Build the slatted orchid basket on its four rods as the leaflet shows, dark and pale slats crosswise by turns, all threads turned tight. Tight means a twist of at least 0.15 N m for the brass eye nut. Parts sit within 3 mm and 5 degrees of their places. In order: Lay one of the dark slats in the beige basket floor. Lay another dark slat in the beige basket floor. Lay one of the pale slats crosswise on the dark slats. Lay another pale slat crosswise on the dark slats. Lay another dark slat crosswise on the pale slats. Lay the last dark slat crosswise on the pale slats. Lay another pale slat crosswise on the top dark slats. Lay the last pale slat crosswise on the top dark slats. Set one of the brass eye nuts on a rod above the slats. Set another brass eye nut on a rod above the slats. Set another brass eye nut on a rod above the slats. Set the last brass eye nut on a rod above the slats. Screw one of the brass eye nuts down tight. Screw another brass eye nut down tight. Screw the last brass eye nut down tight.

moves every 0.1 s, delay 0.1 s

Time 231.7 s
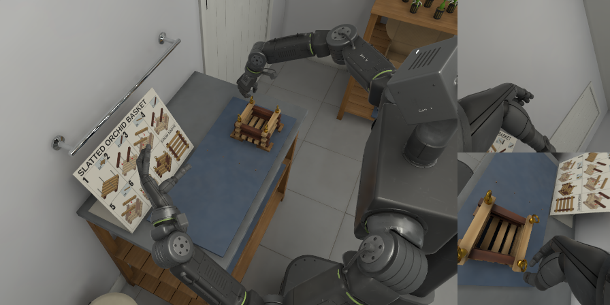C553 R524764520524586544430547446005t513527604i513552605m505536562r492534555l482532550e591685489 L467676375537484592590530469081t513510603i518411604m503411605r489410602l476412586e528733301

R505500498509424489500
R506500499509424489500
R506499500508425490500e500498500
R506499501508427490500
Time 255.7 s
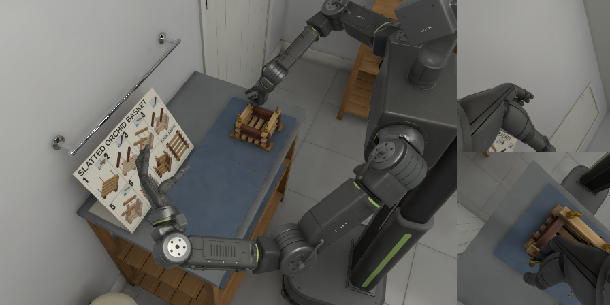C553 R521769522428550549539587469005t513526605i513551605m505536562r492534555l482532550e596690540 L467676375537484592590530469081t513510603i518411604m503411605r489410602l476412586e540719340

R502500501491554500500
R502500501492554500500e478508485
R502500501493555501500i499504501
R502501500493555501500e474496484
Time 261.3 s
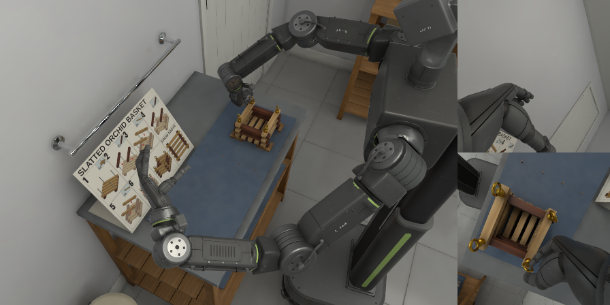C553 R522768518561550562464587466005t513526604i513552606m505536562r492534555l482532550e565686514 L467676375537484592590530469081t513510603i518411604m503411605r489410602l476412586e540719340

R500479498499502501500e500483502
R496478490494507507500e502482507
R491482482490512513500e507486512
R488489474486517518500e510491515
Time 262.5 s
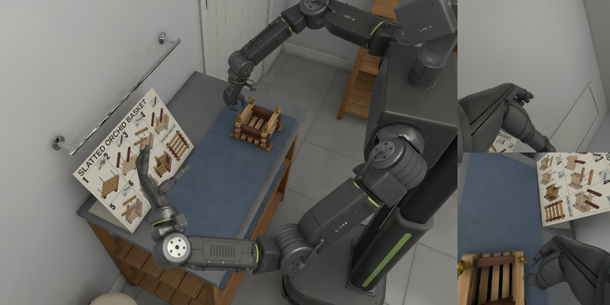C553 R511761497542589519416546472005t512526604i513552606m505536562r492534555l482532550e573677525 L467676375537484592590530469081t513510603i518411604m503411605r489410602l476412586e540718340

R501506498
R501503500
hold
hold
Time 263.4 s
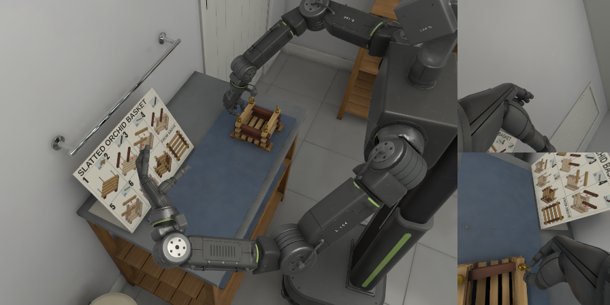C553 R511766495539591516413542473005t512526604i513552606m505536562r492534555l482532550e573681525 L467676375537484592590530469081t513510603i518411604m503411605r489410602l476412586e540718340

R501514501498521501500
R501510503497543501500
R501505505496559501500e500499500
R502502505496566501500
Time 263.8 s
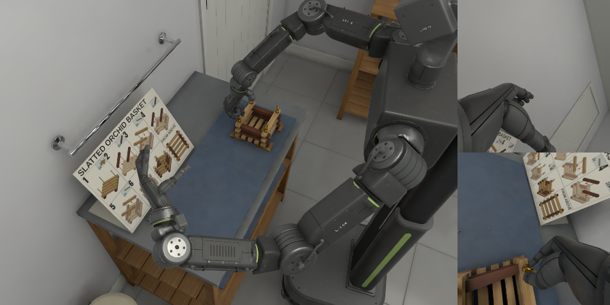C553 R511770495541591506409541489005t512526604i513552606m505536562r492534555l482532550e573683524 L466676375537484592590530469081t513510603i518411604m503411605r489410602l476412586e540718340

R503500505495567501500
R504499504495567501500
R504499504496561501500i500500499e500501500
R504498503497550500500e499499499
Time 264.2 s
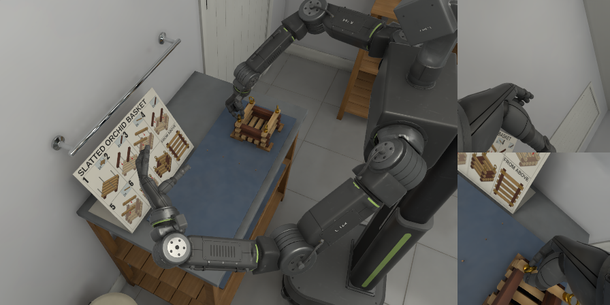C553 R511771495529591469431542559006t512526605i513553606m505536562r492534555l482532550e574683526 L466676375537484592590530469081t513510603i518411604m503411605r489410602l476412586e540719340

R503490502499528500500t501501500i500499499
R502481501500503500500
R500478499502472500500
R499482497503447499500e499491500
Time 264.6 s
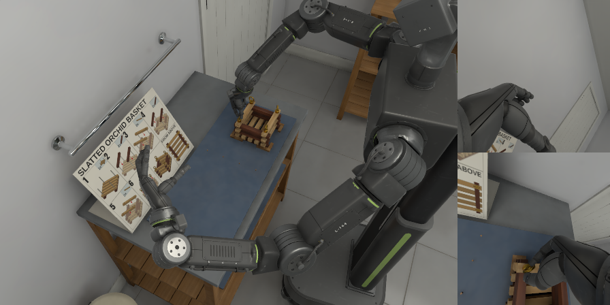C553 R511768495517590460452543577006t512526605i513553605m505536562r492534555l482532550e574681526 L466676375537484592590530469081t513510603i518411604m503411605r489410602l476412586e540719340

R498489496505432499500e498495498
R498495496505426499500e496499496
R499498495505424500500e496503496
R501499495505424500500e496505496
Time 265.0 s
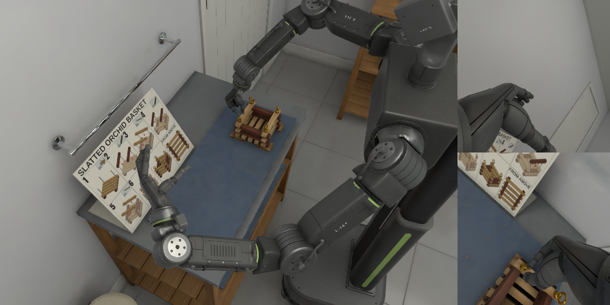C553 R511764495538591484415541533005t513527605i513552605m505536562r492534555l482532550e574679526 L467676375537484592590530469081t513510603i518411604m503411605r489410602l476412586e540719340

R502499495505423500500e497506496
R504499496505423500500e498508497
R505500496505423500500e497508496
R505500497505424500500
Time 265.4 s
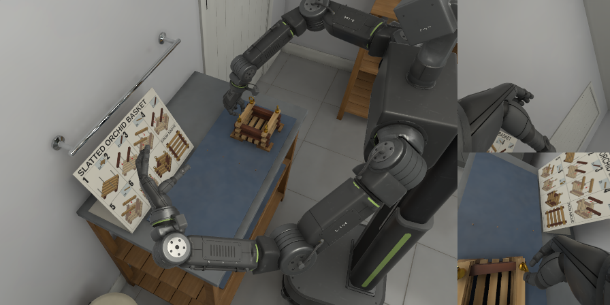C553 R511764494535591524420542457005t513527605i513552605m505536562r492534555l482532550e573680525 L467676375537484592590530469081t513510603i518411604m503411605r489410602l476412586e540719340

R505500498505424499500
R507500499505424499500
R507500500505423499500e497504496
R507500501505423499500e498502497
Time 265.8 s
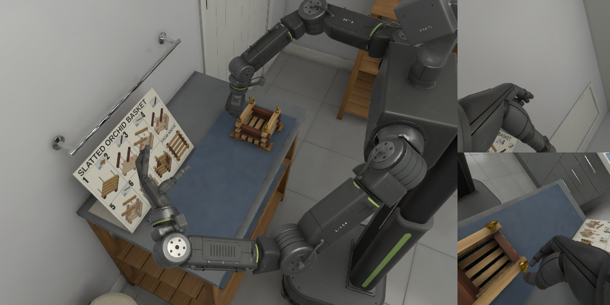C553 R512764494502588547481547414005t513527605i513552605m505536562r492534555l482532550e573683524 L467676375537484592590530469081t513510603i518411604m503411605r489410602l476412586e540719340

R506500502505423499500e496500496
R505500503505426499500e497500497
R504502503504438500500
R503505503503454500500
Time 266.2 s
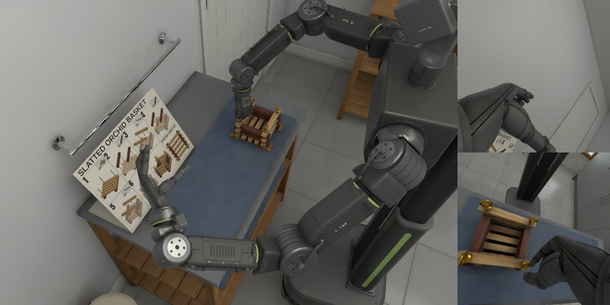C553 R512764494460586533560552439005t513527605i513552605m505536562r492534555l482532550e572683524 L467676375537484592590530469081t513510603i518411604m503411605r489410602l476412586e540719340

R503513502502473500500
R502520501501491500500
R500519499499520500500
R498512497497547500500e495509493
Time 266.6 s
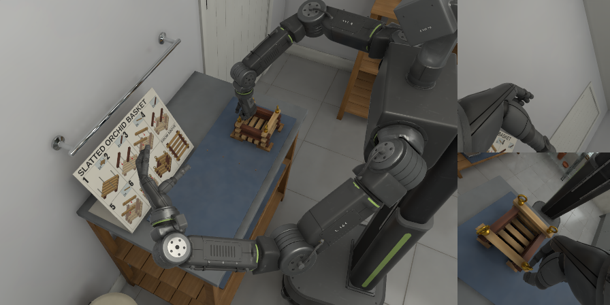C553 R512769495452585522575553460005t513527605i513552605m505536562r492534555l482532550e572686523 L467676375537484592590530469081t513510603i518411604m503411605r489410602l476412586e540719340

R498505497495566501500e498505497
R497501497495574501500e500501499
R496500498495576501500i500500501
R496500499494576501500e501500501
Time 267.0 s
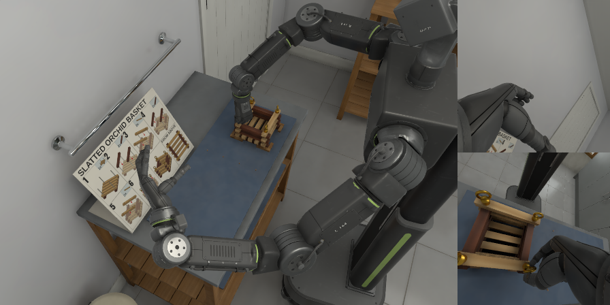C553 R512771494472586543537551422006t512526605i513552605m505536562r492534555l482532550e571687522 L467676375537484592590530469081t513510603i518411604m503411605r489410602l476412586e540719340

R496500500494576501500e502496502
R496499502494576501500
R497499503494576501500
R497499504494576501500t502502499e502494503
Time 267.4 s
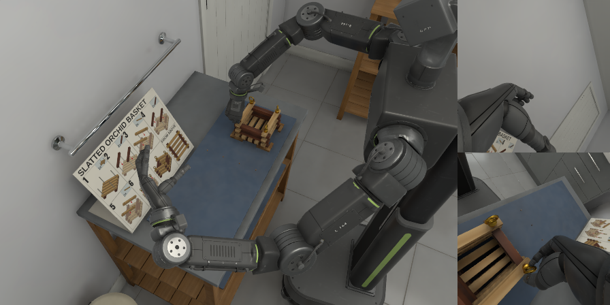C553 R511771494512589544463546419007t511525605i513553606m505536562r492534555l482532550e572686523 L466676375537484592590530469081t513510603i518411604m503411605r489410602l476412586e540719340

R498499505495576501500i499499499
R499499505495577501500
R500499506495577501500t503502500
R501499506495577502500e502497503
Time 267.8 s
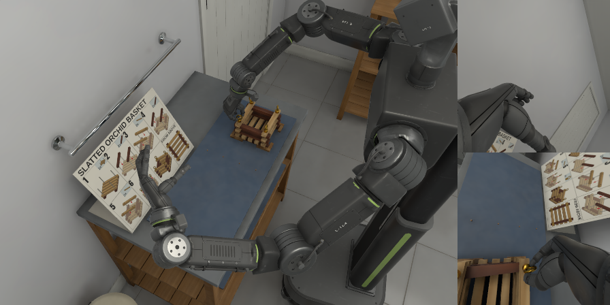C553 R511771495539591514413542475006t512526604i513553606m505536562r492534555l482532550e573684524 L467676375537484592590530469081t513510603i518411604m503411605r489410602l476412586e540719340

R503499506495576501500i500498499e501498502
R504500505495575501500e501497501
R504499504495568501500
R504499503496557501500
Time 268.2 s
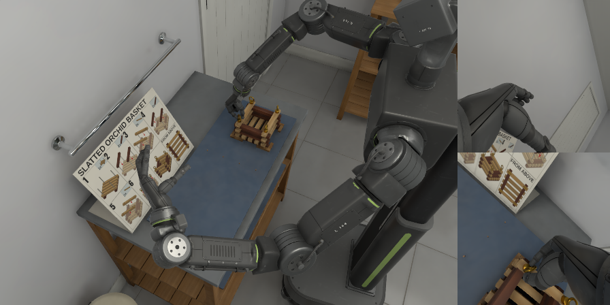C553 R511771495533591475423542549006t513526604i513553605m505536562r492534555l482532550e574683525 L467676375537484592590530469081t513510603i518411604m503411605r489410602l476412586e540719340

R503499502498538501500t501502500
Rt500505499i500496499m500500498r500500499l501501498
R501500500500507500500r500500497
Rm500500497
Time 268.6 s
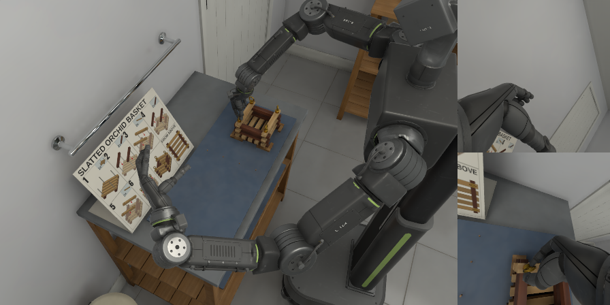C553 R511771495515590459457543579006t513526605i513553605m505536562r492534555l482533550e574684526 L467676375537484592590530469081t513510603i518411604m503411605r489410602l476412586e540719340

Rt501505499m500500497l500500498
Rt501504499r500500498
R502494501500497500500t501503499i500499500
R501485500501491500500t501502499i500501500
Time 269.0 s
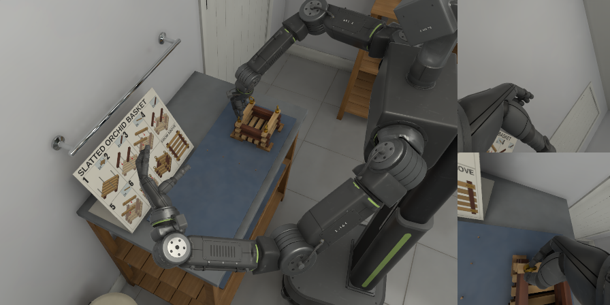C553 R511771495514590459458543580003t512528604i513550604m505536559r492534552l482533547e574684526 L467676375537484592590530469081t513510603i518411604m503411605r489410602l476412586e540719340

R500479500502477500500t501501500m500500501r500500501
R499479498503459500500t501500500l500500501e501486502
R499485497504443499500t500497501i499501501m500500502r500500502e498491499
R499492496504434499500m500500502l500500501e496496497
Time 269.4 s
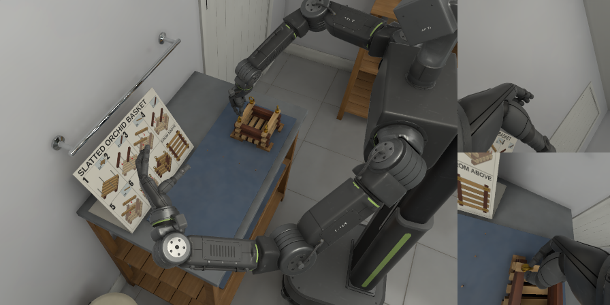C553 R511766495523591464441542569002t513529604i513551604m505536559r492534552l482533547e575681527 L467676375537484592590530469081t513510603i518411604m503411605r489410602l476412586e540719340

R499497496505431499500i500501501r500500502l500500501e497502497
R500499496504431500500m500500502l500500501e497504497
R501499496504430500500r500500502l500500501e496504496
R502499495504430500500
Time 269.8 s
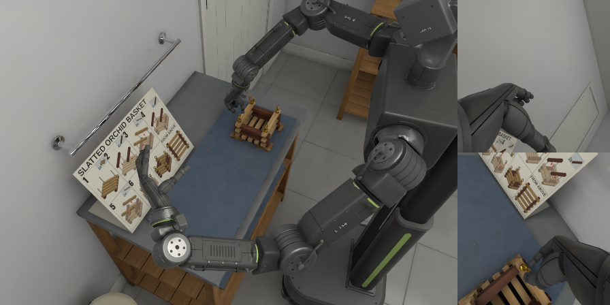C553 R511764495541591495410541511005t512526605i513553606m505536561r492534554l482533549e574680526 L466676375537484592590530469081t513510603i518411604m503411605r489410602l476412586e540719340

R503500496504438500500l501500501
R502500497503460500500
hold
hold
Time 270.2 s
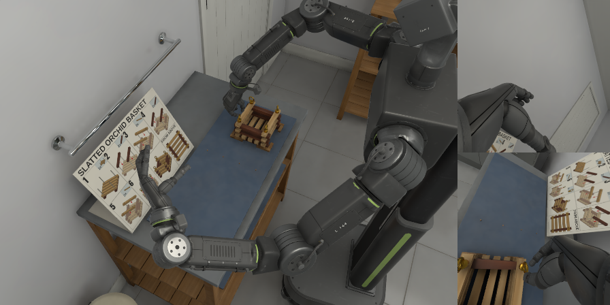C553 R511764494533591526423542452006t512526605i513553606m505536562r492534556l482533550e574681525 L467676375537484592590530469081t513510603i518411604m503411605r489410602l476412586e540719340

R502499501
hold
hold
R502499499502480500500
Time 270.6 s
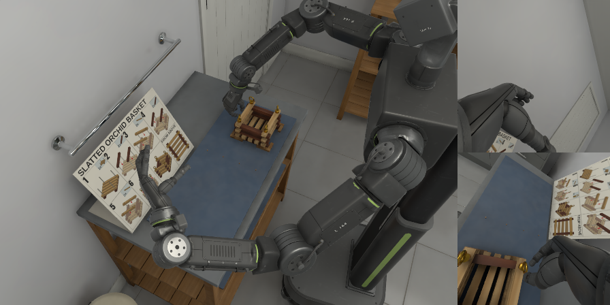C553 R511764494532590529426542448006t512526605i513553606m505536562r492534556l482533550e573681525 L467676375537484592590530469081t513510603i518411604m503411605r489410602l476412586e540719340

R503499498503459500500
R505500498504441499500
R506500498504434499500e497505496
R506500499505431499500e496503495
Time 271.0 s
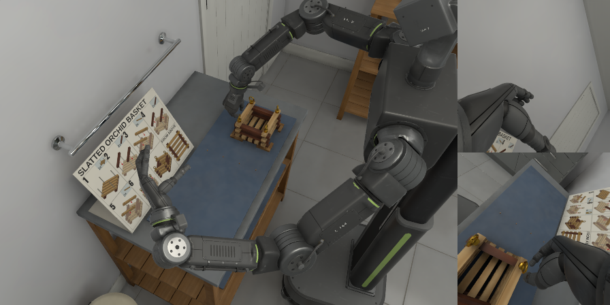C553 R511764494520589540448544427006t512526605i513553606m505536562r492534556l482533550e573683525 L467676375537484592590530469081t513510603i518411604m503411605r489410602l476412586e540719340

R506499500505430499500e497502496
R506499501505430499500e498502497
R506500501504430499500e496502496
R505500502504430499500e497501497
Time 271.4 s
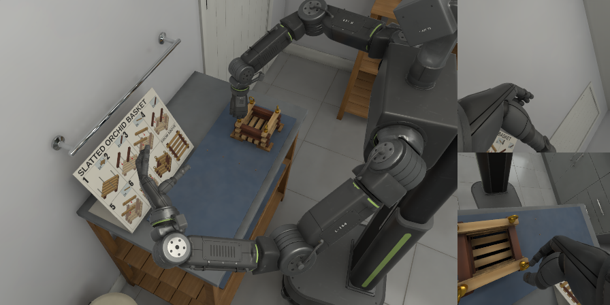C553 R512764494479586546524550417006t512526605i513553606m505536562r492534556l482533550e572683524 L467676375537484592590530469081t513510603i518411604m503411605r489410602l476412586e540719340

R505500503504433499500e498500498
R504502504504444499500e498501498
R503505503503458499500e499501498
R502513502502475500500
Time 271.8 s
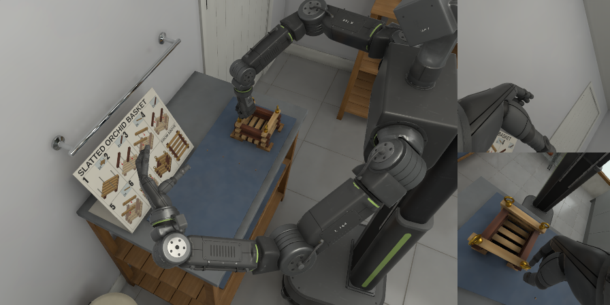C553 R512764494455585527570552451006t512526605i513553606m505536562r492534556l482533550e572683524 L467676375537484592590530469081t513510603i518411604m503411605r489410602l476412586e540719340

R501520501501492500500
R501519499499519500500
R499513498497543501500
R499506497496560501500e497507496
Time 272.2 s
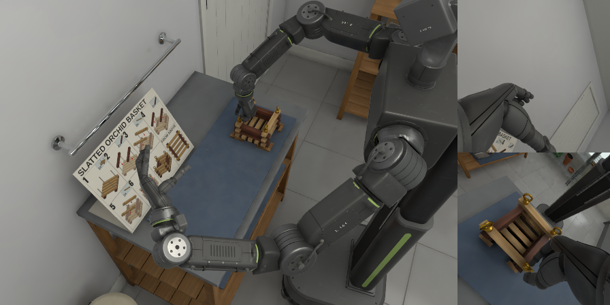C553 R512769495452585521577552464006t512526605i513553606m505536562r492534556l482533550e572686523 L467676375537484592590530469081t513510603i518411604m503411605r489410602l476412586e540719340

R498501497496567501500e499503498
R497499497495569501500
R496499498495570501500e500501500
R496499500495570502500e500499501
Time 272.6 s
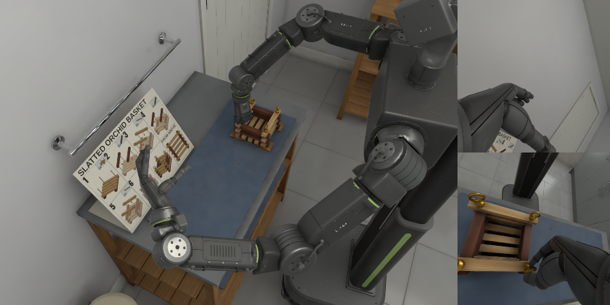C553 R512771494480586546524550417007t511525605i513553606m505536562r492534556l482533550e571688522 L467676375537484592590530469081t513510603i518411604m503411605r489410602l476412586e540719340

R496499501495570502500i499500499e501497502
R496499502495570502500t502502499i499499499e501496502
R497499503495570502500e502496503
R497499504495570501500
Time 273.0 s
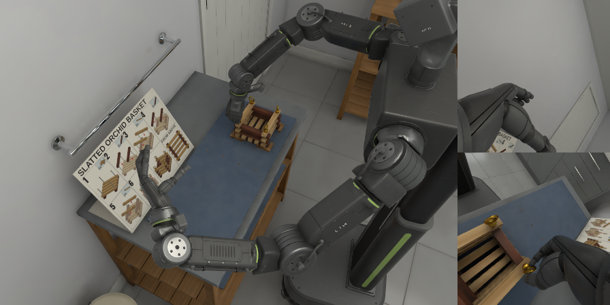C553 R511771494516589543455545423007t512526605i513553605m505536562r492534556l482533550e572686523 L467676375537484592590530469081t513510603i518411604m503411605r489410602l476412586e540719340

R498499504495570501500t502502500
R499499505495570502500e502495503
R500499505495570502500e502493503
R501499505495570502500i500498500
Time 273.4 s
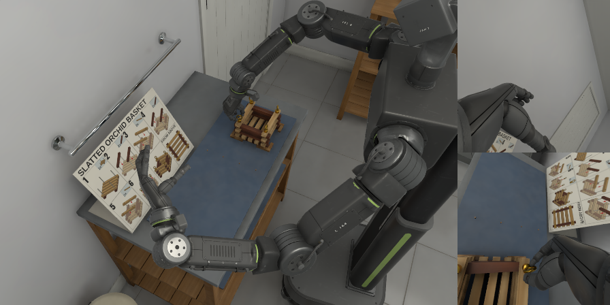C553 R511771495538591518415542468006t512526604i513553605m505536562r492534556l482533550e573685524 L466676375537484592590530469081t513510603i518411604m503411605r489410602l476412586e540719340

R502499505495570501500
R503500505495570501500
R504500505496568501500e501501501
R504500504496562501500i500497499e500501500
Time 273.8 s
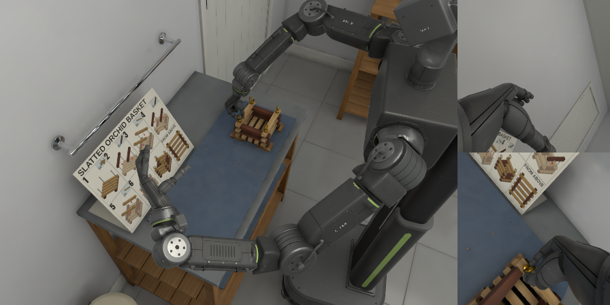C553 R511771495537591481417541537006t512526605i513553606m505536562r492534556l482533550e574684526 L467676375537484592590530469081t513510603i518411604m503411605r489410602l476412586e540719340

R504499503497552501500e499500499
R503499502498535501500t502502499
hold
hold
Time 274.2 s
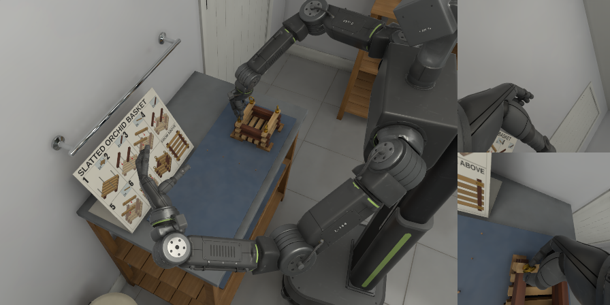C553 R511771495517590460454543578006t513526605i513552605m505536562r492534556l482533550e575684526 L467676375537484592590530469081t513510603i518411604m503411605r489410602l476412586e540719340

hold
Rt501502500
hold
R501494500500497500500
R501485499500491500500i500498500
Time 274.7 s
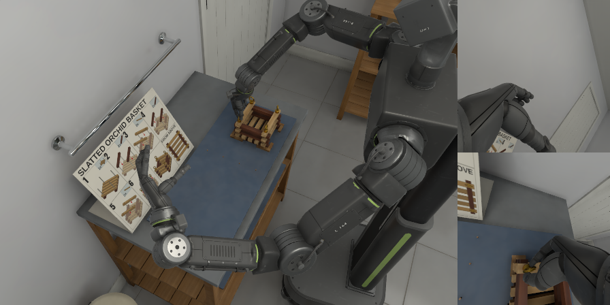C553 R511771495514590459458543580006t513526605i513552605m505536562r492534556l482533550e575684526 L467676375537484592590530469081t513510603i518411604m503411605r489410602l476412586e540719340

R500479499501477500500
R499480498503459499500t500501500
R498485497504443499500t499499500i500499500e498492499
R498492496505434499500i500501500e495495496
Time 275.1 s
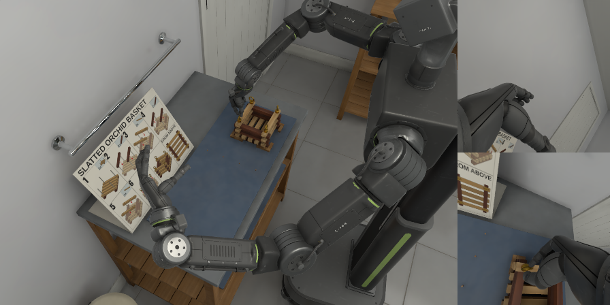C553 R511766495523591464442542569004t514527604i513551605m505536562r492534556l482533550e575682527 L467676375537484592590530469081t513510603i518411604m503411605r489410602l476412586e540719340

R499497496505431499500i500502500e496498496
R500499496505431499500e496503496
R501499496504430499500e495505495
R502499496504430500500e496506496
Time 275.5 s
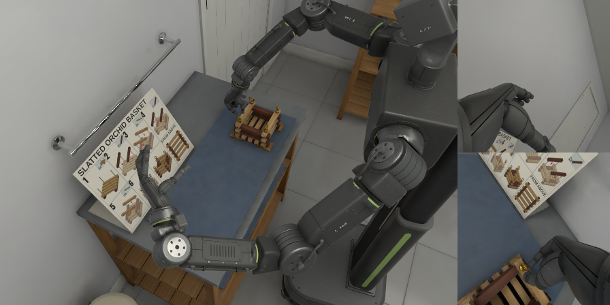C553 R511764495541591500409541503005t513526604i513552605m505536562r492534556l482533550e574681526 L466676375537484592590530469081t513510603i518411604m503411605r489410602l476412586e540719340

R503499496504430500500e495506495
R504500496504430500500e497507496
R505500497505430499500e496507495
R506500497505430499500e496507495
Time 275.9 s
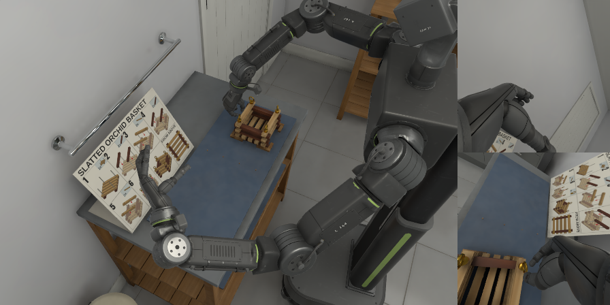C553 R511764494530590531428543445005t513526604i513552605m505536562r492534556l482533550e573682525 L467676375537484592590530469081t513510603i518411604m503411605r489410602l476412586e540719340

R506500498505430499500e496506495
R506500499504430499500e497506496
R506500501504430499500e498504497
R506500501504431499500e496502496
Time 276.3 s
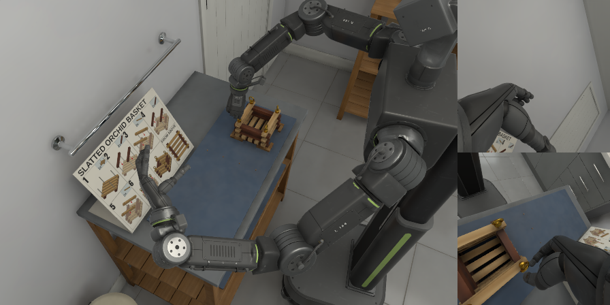C553 R512764494493587548498548412005t513526604i513552605m505536562r492534556l482533550e573684524 L467676375537484592590530469081t513510603i518411604m503411605r489410602l476412586e540719340

R506500502505431499500e496500496
R506500503505430499500e498501498
R505501504505437499500e498500498
R503503503504450499500
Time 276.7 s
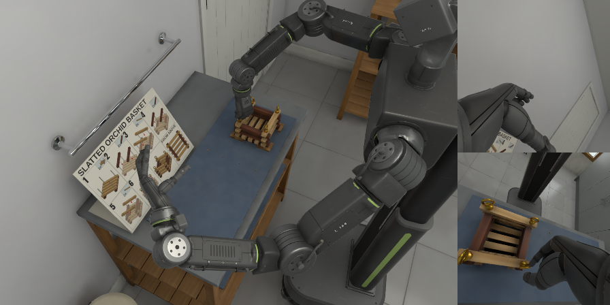C553 R512764494460585533561552440005t513526604i513552605m505536562r492534556l482533550e572684524 L467676375537484592590530469081t513510603i518411604m503411605r489410602l476412586e540719340

R502508502502467500500
R502517501501483500500
R501520500500505500500
R500516499498532500500
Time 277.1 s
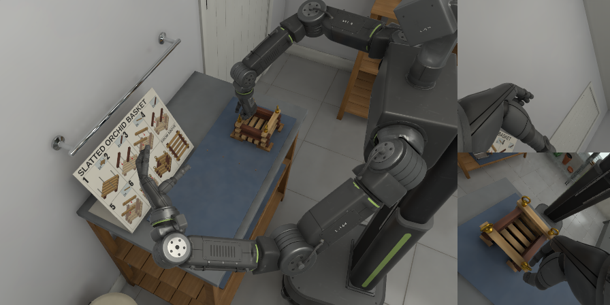C553 R512768494450585518579553468005t513526604i513552605m505536562r492534556l482533550e572686523 L467676375537484592590530469081t513510603i518411604m503411605r489410602l476412586e540719340

R499509497496553501500e498508496
R498503497495565501500e498504497
R498500497495568501500
R497499498495569501500
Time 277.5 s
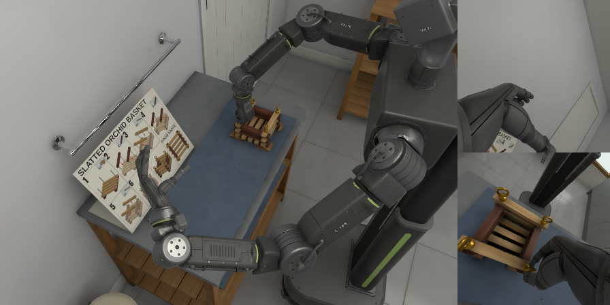C553 R512771494463586537554552434006t513526604i513552605m505536562r492534556l482533550e572688522 L466676375537484592590530469081t513510603i518411604m503411605r489410602l476412586e540719340

R496499499495570501500e501500501
R496499500495570501500e500498501
R496499501495570501500i499500500e500497501
R497499502495570501500t502502500e501497502
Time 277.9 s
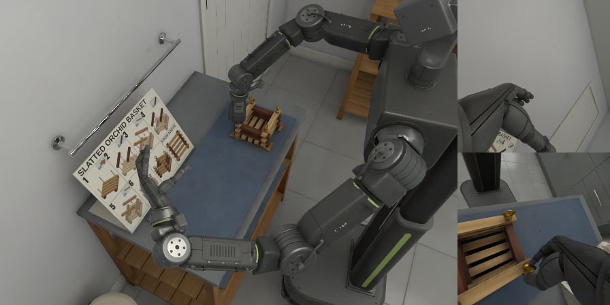C553 R511771494503588547480547414007t511525605i513553605m505536562r492534556l482533550e572688523 L467676375537484592590530469081t513510603i518411604m503411605r489410602l476412586e540719340

R497499504495570502500
R498499504495570502500
R499499505495570502500i500499500e503494504
R499499505495570501500t503502500
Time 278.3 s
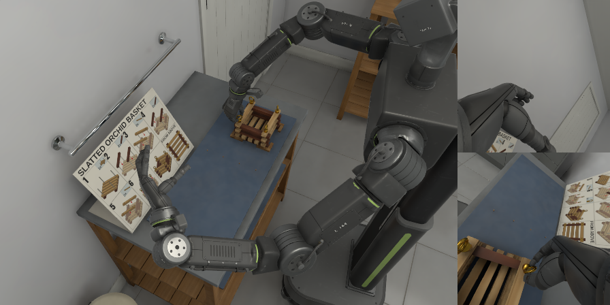C553 R511771494534590527423543453007t512526605i513553606m505536562r492534556l482533550e573686524 L467676375537484592590530469081t513510603i518411604m503411605r489410602l476412586e540719340

R500499505495570501500i500498500
R501500505495570501500
R503500505496570501500t502502499e502499502
R504500505496570501500i500498499e501500501
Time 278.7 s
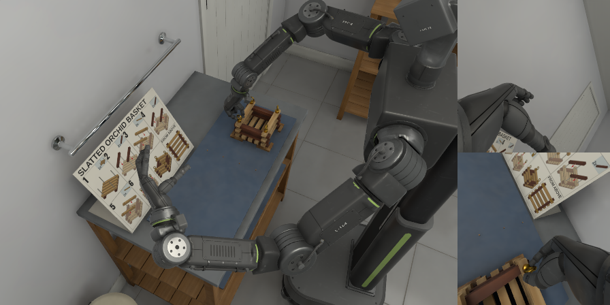C553 R511771495541591495410541512006t512526605i513553606m505536562r492534556l482533550e574685525 L467676375537484592590530469081t513510603i518411604m503411605r489410602l476412586e540719340

R504499504496565501500t502502499
R504499503496558501500
R503499502497544501500
R502500501499526501500
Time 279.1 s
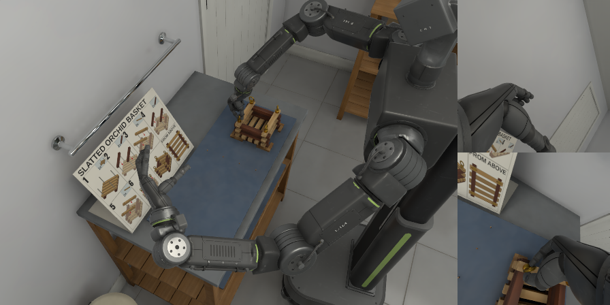C553 R511771495524590464441543569006t513526604i513553605m505536562r492534556l482533550e575685526 L467676375537484592590530469081t513510603i518411604m503411605r489410602l476412586e540719340

R502500501t501502500i500497500
hold
hold
Ri500498499
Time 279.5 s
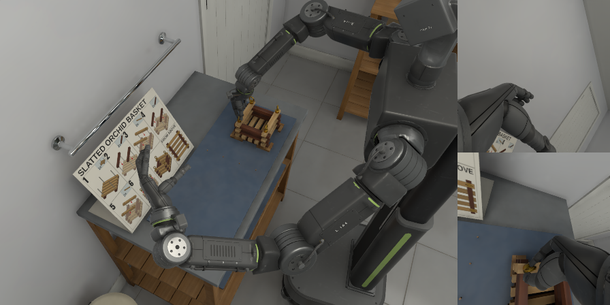C553 R511771495514590459458543580006t513526605i513552606m505536562r492534556l482533550e575686526 L467676375537484592590530469081t513510603i518411604m503411605r489410602l476412586e540719340

R501498500500499500500
R501489500500494500500e498492500
R500481499501486500500t501503499
R499478498502468499500
